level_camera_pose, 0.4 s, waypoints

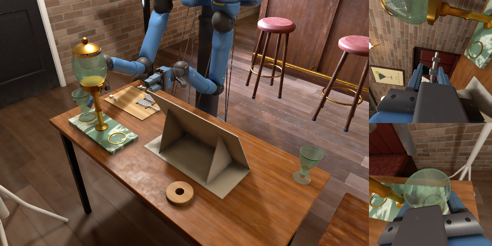R -461 703 1104, -37 57 -73, -89 -1 45, 70. L -143 586 1052, -61 0 -79, 1 100 0, 38. Base. Camera 1551, 1 59 80, 100 -2 0
R385676526463557427411499545070 L464647513439500421501600500038 B500500500

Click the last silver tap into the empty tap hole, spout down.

R386676528461552424411499545061 L464646513439500421501600500026
